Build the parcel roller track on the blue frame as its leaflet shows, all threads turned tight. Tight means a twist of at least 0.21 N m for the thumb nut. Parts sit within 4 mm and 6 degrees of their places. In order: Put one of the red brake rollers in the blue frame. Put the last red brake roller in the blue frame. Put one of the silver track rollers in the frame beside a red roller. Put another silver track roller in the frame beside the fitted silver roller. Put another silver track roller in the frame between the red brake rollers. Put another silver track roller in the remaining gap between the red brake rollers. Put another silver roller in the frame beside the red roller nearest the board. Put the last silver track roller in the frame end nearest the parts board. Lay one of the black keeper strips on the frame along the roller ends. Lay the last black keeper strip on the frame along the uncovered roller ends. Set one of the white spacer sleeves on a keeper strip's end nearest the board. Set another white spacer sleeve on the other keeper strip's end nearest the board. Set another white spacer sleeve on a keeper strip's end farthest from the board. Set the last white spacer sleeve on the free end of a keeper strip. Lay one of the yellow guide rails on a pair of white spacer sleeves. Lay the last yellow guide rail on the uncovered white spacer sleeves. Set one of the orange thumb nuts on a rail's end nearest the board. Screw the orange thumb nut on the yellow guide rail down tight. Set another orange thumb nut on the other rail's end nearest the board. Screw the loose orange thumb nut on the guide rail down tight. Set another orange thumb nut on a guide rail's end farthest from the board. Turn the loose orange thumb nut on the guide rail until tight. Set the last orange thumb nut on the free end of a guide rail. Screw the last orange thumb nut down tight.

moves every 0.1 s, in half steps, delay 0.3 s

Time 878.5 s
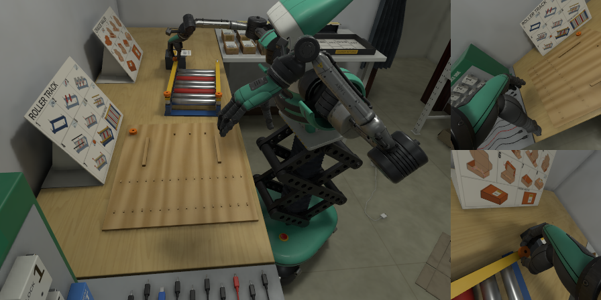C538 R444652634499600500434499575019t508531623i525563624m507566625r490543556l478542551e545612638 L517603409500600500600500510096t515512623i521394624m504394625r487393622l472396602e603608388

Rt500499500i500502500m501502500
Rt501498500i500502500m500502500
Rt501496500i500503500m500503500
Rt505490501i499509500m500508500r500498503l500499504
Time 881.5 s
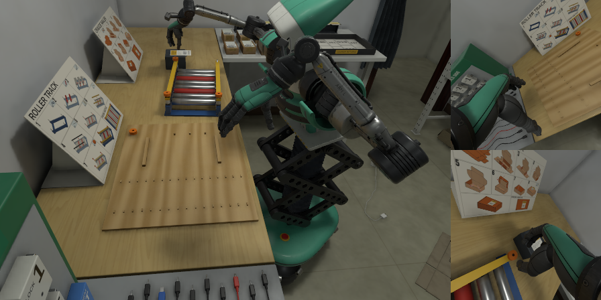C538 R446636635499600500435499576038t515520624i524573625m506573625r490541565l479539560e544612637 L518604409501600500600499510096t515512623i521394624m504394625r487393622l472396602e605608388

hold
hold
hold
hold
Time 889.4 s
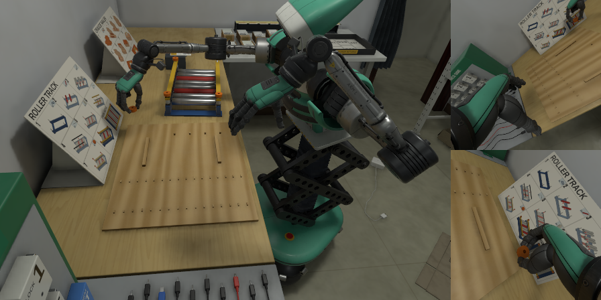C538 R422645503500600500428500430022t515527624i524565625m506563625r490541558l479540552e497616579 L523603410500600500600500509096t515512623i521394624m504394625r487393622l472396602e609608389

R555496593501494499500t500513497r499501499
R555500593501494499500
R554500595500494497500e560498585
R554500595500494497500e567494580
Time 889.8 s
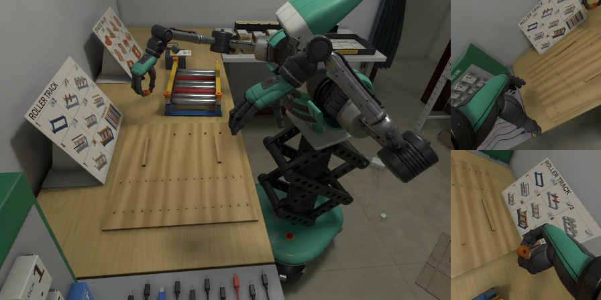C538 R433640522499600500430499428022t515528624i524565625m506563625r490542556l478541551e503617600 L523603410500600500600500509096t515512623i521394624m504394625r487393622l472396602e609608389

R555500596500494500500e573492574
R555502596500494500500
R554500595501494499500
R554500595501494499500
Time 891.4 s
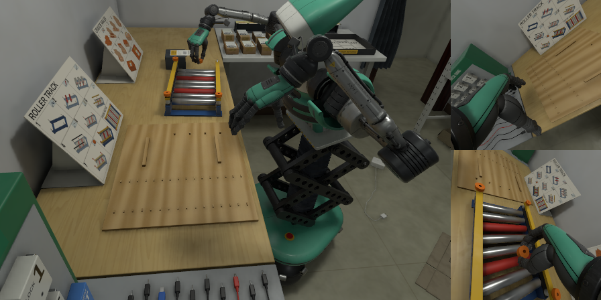C538 R479640603499600500443499418022t515528624i524565625m506563625r490542556l478541551e571607641 L524603410500600500600500509096t515512623i521394624m504394625r487393622l472396602e609608389

R545502578500496497500
R536504567
R530506553501496499500
R521508536
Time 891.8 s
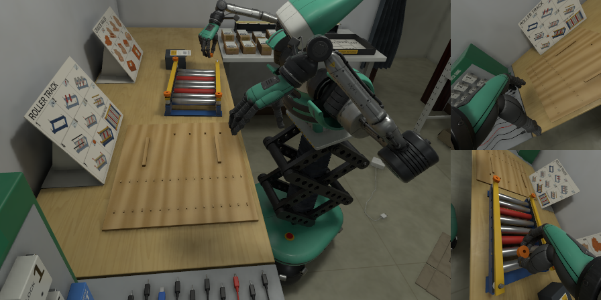C538 R491640623499600500446499416022t515528624i524565625m506563625r490542556l478541551e583606639 L524603410500600500600500509096t515512623i521394624m504394625r487393622l472396602e609608389

R512510522
R506508511
hold
hold
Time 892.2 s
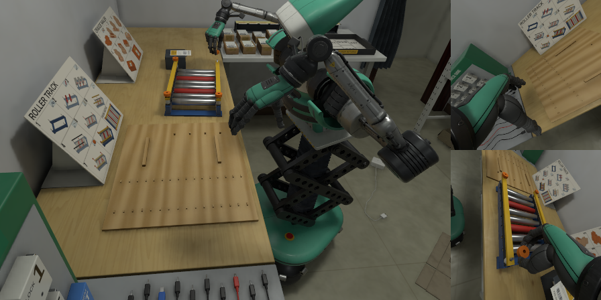C538 R497642635500600500448500415022t515528624i524565625m506563625r490542556l478541551e587606639 L524603410500600500600500509096t515512623i521394624m504394625r487393622l472396602e609608389

hold
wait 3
R501512501
R501524501
R501526501
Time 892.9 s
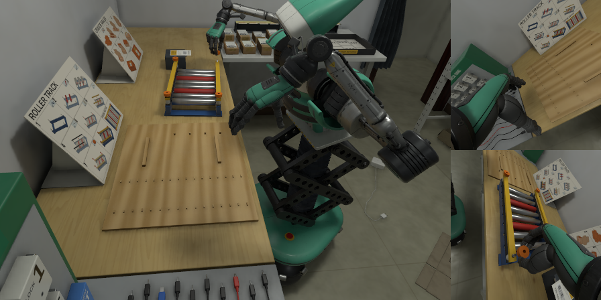C538 R498643636500600500448500415022t515528624i524565625m506563625r490542556l478541551e587606638 L524603410500600500600500509096t515512623i521394624m504394625r487393622l472396602e609608389

R501522501
R503516500
R501510499
R500510500
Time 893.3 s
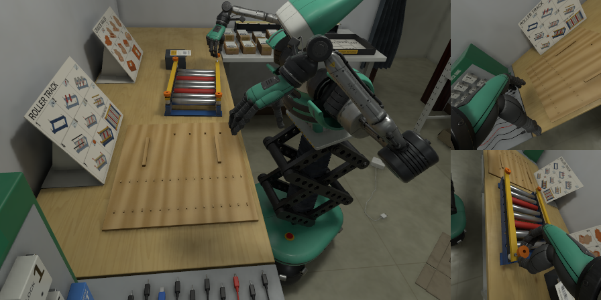C538 R498647636500600500448500415022t515528624i524565625m506563625r490542556l478541551e588607638 L524603410500600500600500509096t515512623i521394624m504394625r487393622l472396602e609608389

R500510500
R500510500
R500508500
hold
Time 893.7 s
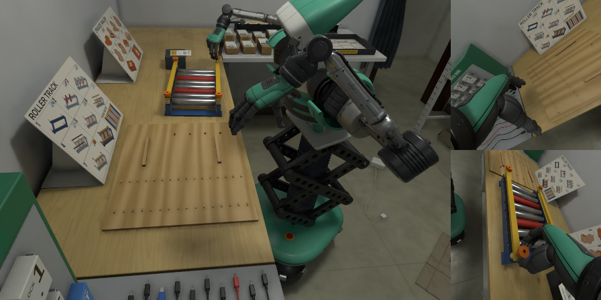C538 R498650636500600500448500415022t515528624i524565625m506563625r490542556l478541551e588607638 L524603410500600500600500509096t515512623i521394624m504394625r487393622l472396602e609608389

hold
R500502500t499510498i500496499m500494498
Rt500503499i500499499m500498499
Rt500499500i500501500m500501500
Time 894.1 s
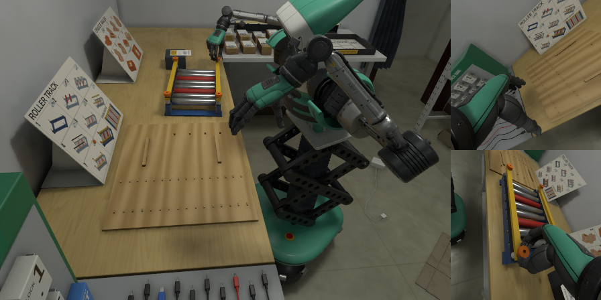C538 R498651636500600500448500415022t515527624i524565625m506563625r490542556l478541551e588607638 L524603410500600500600500509096t515512623i521394624m504394625r487393622l472396602e609608389

Rt500499500i500502500m500502500
Rt500499500i500502500m500502500
Rt500498500i500503500m500503500
Rt500497500m500503500
Rr500500501
Rt500499500m500503500r500498503l501498503
Ri500501500r500498506l501498505
Rr500499504l500499504
Rr500500503l500499502
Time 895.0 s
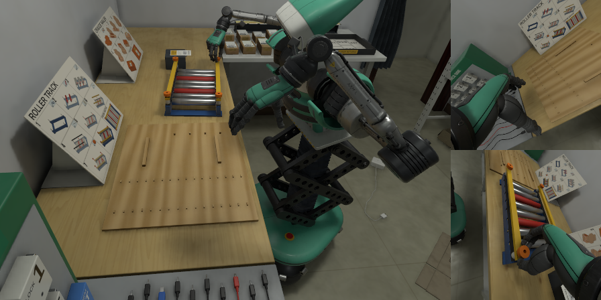C538 R498652636500600500448500415030t515523624i524569625m506568625r490542556l478541551e588607638 L524603410500600500600500509096t515512623i521394624m504394625r487393622l472396602e609608389

R500498500r500500502l500500502
hold
Rr500500502
R497500500r500500502l501500502
R482498496r500500502
R469496492r500500502
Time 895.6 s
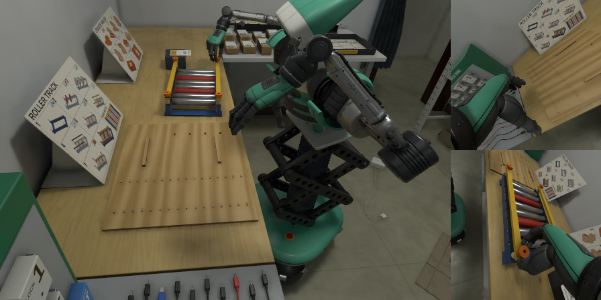C538 R498652636500600500448500415032t515523624i524570625m506570625r490540563l478539557e588607638 L524603410500600500600500509096t515512623i521394624m504394625r487393622l472396602e609608389

R490498493r500500502l500500501
R520498491t500504499l500500501
R533498479
R526498467t502506499e525506494
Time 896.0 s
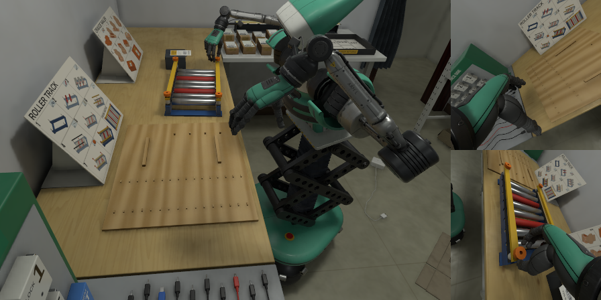C538 R495651636500600500448500415035t515520625i524570625m506570625r490540565l479539559e585607639 L524603410500600500600500509096t515512623i521394624m504394625r487393622l472396602e609608389

R505500460t504507499
R485500461t504509499
R465500470t501510499
R454500487t499509499
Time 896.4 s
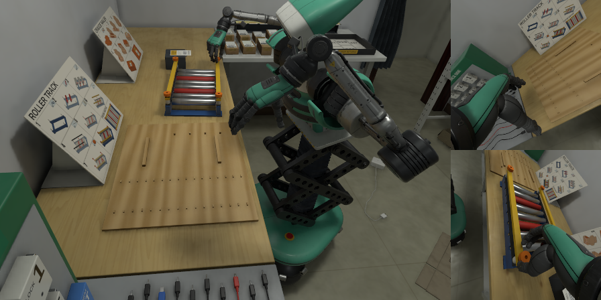C538 R500651632500600500448500415037t513518624i524570625m506570625r490540566l478539559e590607638 L524603411500600500600500509096t515512623i521394624m504394625r487393622l472396602e609608389

R459500517t497506499
R477502539t497500500
R501500542t498496501
R521500536t498493501
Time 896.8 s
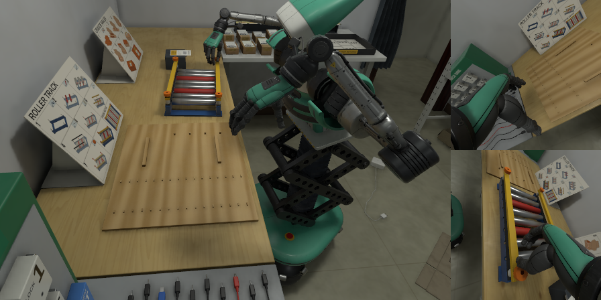C538 R494651626500600500448500415028t518527624i524570625m506570625r490540566l478539559e586608639 L524603410500600500600500509096t515512623i521394624m504394625r487393622l472396602e609608389

R536500523t500490502
R543500507t502489502
R539500485t507490502
R527500468t509496501
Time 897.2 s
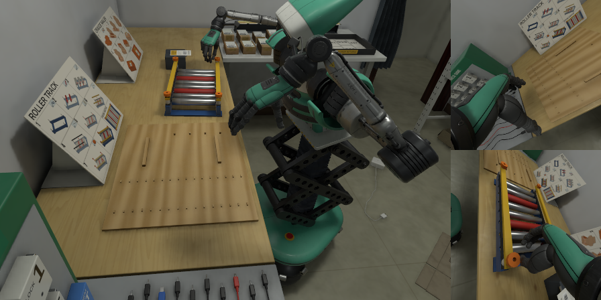C538 R492651633500600500448500414023t513532623i524570625m506570625r490540566l478539559e583608639 L523603410500600500600500509096t515512623i521394624m504394625r487393622l472396602e609608389

R506500459t508500500
R486500459t505504500
R468500473t501506500
R457500490t498507500
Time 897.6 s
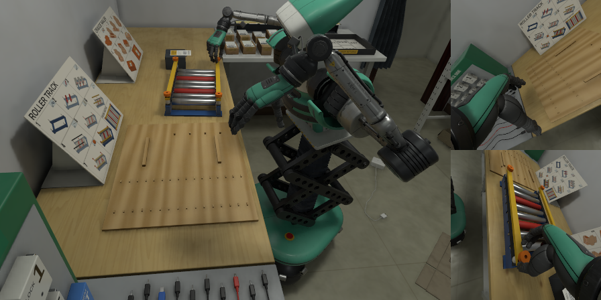C538 R500652632500600500448500415038t514517625i524570625m506570625r490540566l478539559e590607638 L524603411500600500600500509096t515512623i521394624m504394625r487393622l472396602e609608389

R462500517t495507499
R476502540t493504499
R500502547t492499499
R521502542t493494501
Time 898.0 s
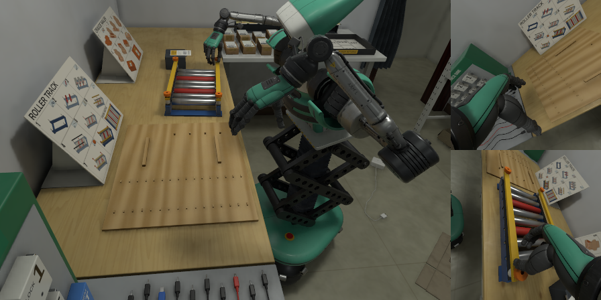C538 R494651626500600500448500415033t522522625i524570625m506570625r490540566l478539559e586607639 L524603410500600500600500509096t515512623i521394624m504394625r487393622l472396602e609608389

R536502526t496491501
R543502510t500489502
R539500488t506490502
R529500469t510494502
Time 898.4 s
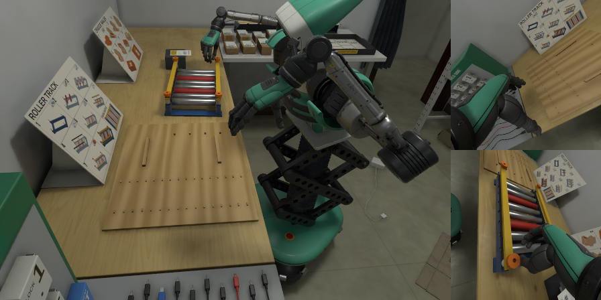C538 R492651633500600500448500415022t512533622i524570625m506570625r490540566l478539559e583608639 L523603410500600500600500509096t515512623i521394624m504394625r487393622l472396602e609608389

R507500460t511500501
R488500461t509505500
R468500470t505508500
R456500489t501510499
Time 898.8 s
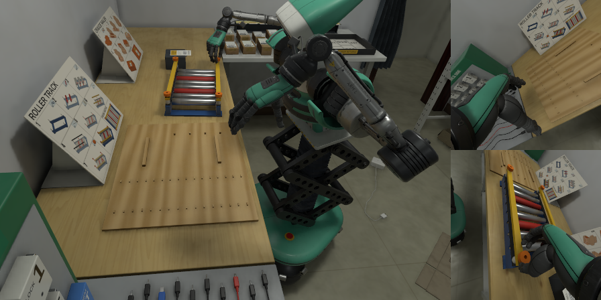C538 R499652632500600500448500415039t510516625i524570625m506570625r490540566l478539559e590607638 L524603411500600500600500509096t515512623i521394624m504394625r487393622l472396602e609608389

R461500515t497510499
R477502539t494506499
R500502547t492501500
R520502543t492496501
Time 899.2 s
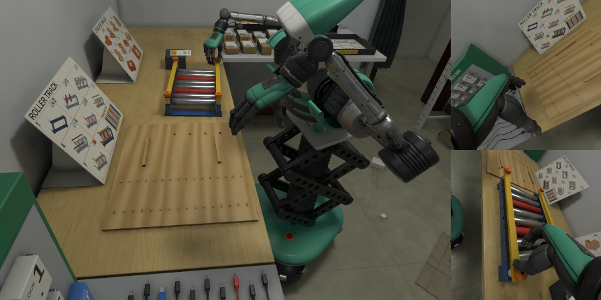C538 R494652626500600500448500415034t524521625i524570625m506570625r490540566l478539559e586607639 L524603410500600500600500509096t515512623i521394624m504394625r487393622l472396602e609608389

R536502529t494491502
R544502511t498487503
R541502489t504485503
R532502469t510488502
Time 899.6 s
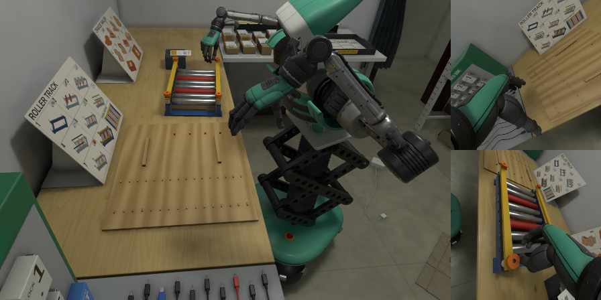C538 R492651633500600500448500415019t514536622i524570625m506570625r490540566l478539559e583607639 L523603410500600500600500509096t515512623i521394624m504394625r487393622l472396602e609608389

R510500460t513497501
R489500459t511503500
R468500470t508508500
R456500489t503510499
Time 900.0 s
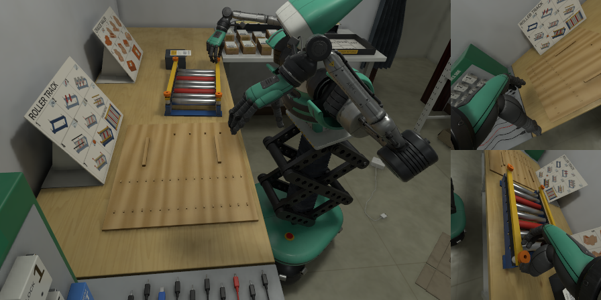C538 R499652632500600500448500415039t508516625i524570625m506570625r490540566l478539559e590607638 L524603411500600500600500509096t515512623i521394624m504394625r487393622l472396602e609608389

R461500515t498511499
R474502539t495508499
R499502548t493502500
R521502545t491496501e510508498
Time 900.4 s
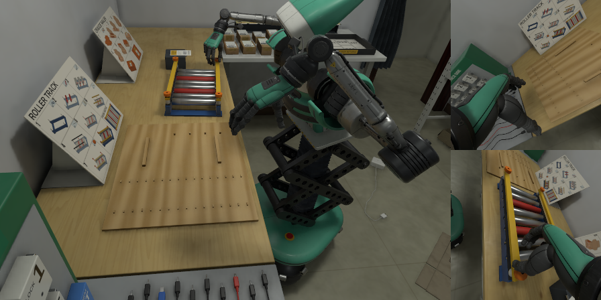C538 R494652626500600500448500415036t525519625i524570625m506570625r490540566l478539559e586607639 L524603410500600500600500509096t515512623i521394624m504394625r487393622l472396602e609608389

R539502534t492490502
R549502524t496483504
R537502513t502480505
R521502504t509484503
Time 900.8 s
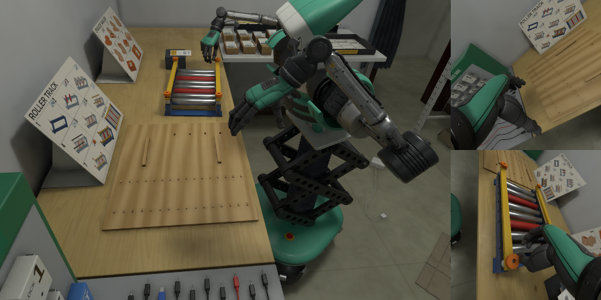C538 R492652633500600500448500415017t516538621i524570625m506570625r490540566l478539559e583607639 L523603410500600500600500509096t515512623i521394624m504394625r487393622l472396602e609608389

Rt506494501
Rt503502499
Rt501505499
Rt500505499
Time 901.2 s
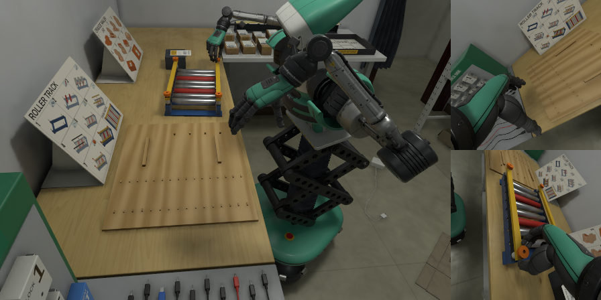C538 R499652636500600500448500415035t512520625i524570625m506570625r490540566l478539559e588608638 L524603411500600500600500509096t515512623i521394624m504394625r487393622l472396602e609608389

R503498497t500503500
R509498479
R512500461
R500500453
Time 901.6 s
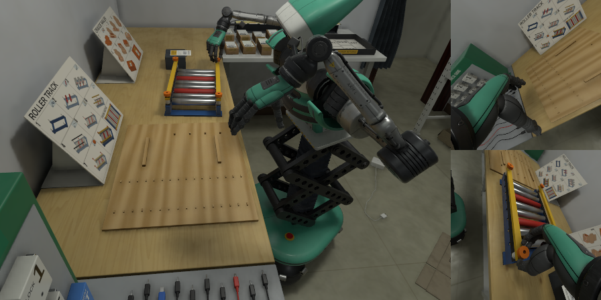C538 R499652636500600500448500415033t515522624i524570625m506570625r490540566l478539559e588608638 L523603410500600500600500509096t515512623i521394624m504394625r487393622l472396602e609608389

R482500458
R462500473t499505499
R453500491t498506499
R459500517t495506499
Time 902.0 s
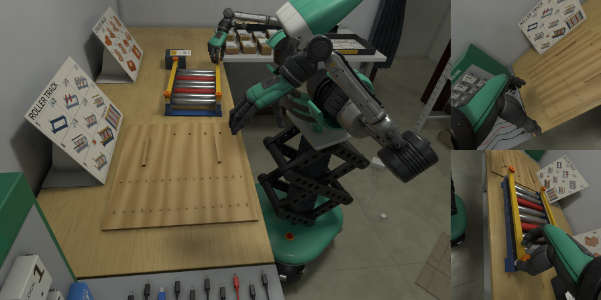C538 R500652629500600500448500415035t516520625i524570625m506570625r490540566l478539559e591607637 L524603410500600500600500509096t515512623i521394624m504394625r487393622l472396602e609608389

R477502539
R501500542t498499500
R521500539t499496501
R538500527t501493501
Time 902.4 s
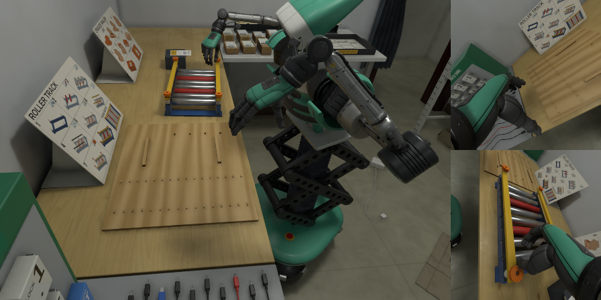C538 R492652627500600500448500415029t516526624i524570625m506570625r490540566l478539559e584607639 L524603410500600500600500509096t515512623i521394624m504394625r487393622l472396602e609608389

R544500517t503491502
R534498508t507492501
Rt508496501
Rt502500500
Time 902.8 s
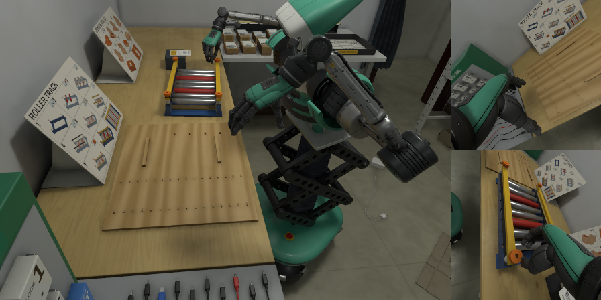C538 R494652635500600500448500415026t509529623i524570625m506570625r490540566l478539559e585607639 L523603410500600500600500509096t515512623i521394624m504394625r487393622l472396602e609608389

Rt500502500
Rt499503500
hold
Rt499499500i500503500m500502500
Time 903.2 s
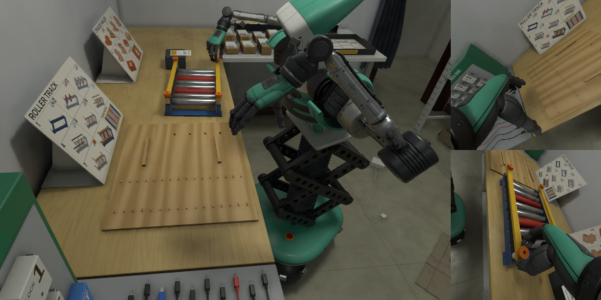C538 R499652636500600500448500415034t516521625i524570625m506570625r490540566l478539559e588607638 L524603410500600500600500509096t515512623i521394624m504394625r487393622l472396602e609608389

R500496500
R500494503500496500500m500502500
R500496503500482500500t500499500
R500498500500462500500
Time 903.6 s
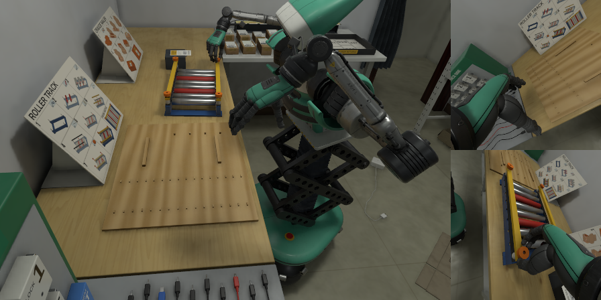C538 R499652636500600500448500415032t515523625i524570625m506570625r490540566l478539559e588607638 L524603410500600500600500509096t515512623i521394624m504394625r487393622l472396602e609608389

R499500499501438499500
R499500499501420499500
R499502499501412499500
R501502499500418497500
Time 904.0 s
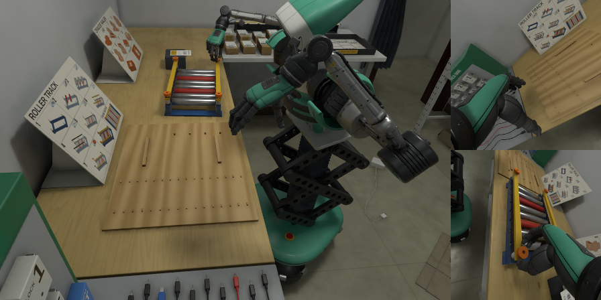C538 R499651636500600500461500408036t515522625i524573625m506572625r490540566l478539559e585608639 L524603410500600500600500509096t515512623i521394624m504394625r487393622l472396602e609608389

R501500499499448499500
hold
hold
R500498500501500499500
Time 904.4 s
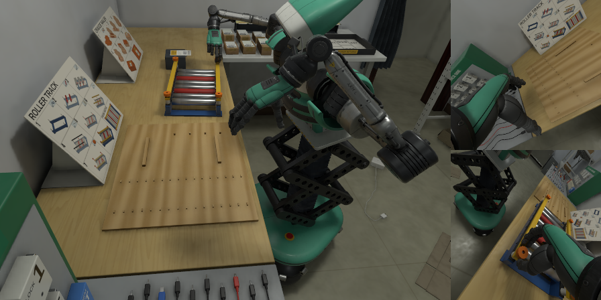C538 R499651636500600500520500402036t515522625i524573625m506572625r490540566l478539559e570609641 L523603410500600500600500509096t515512623i521394624m504394625r487393622l472396602e609608389

hold
hold
hold
hold
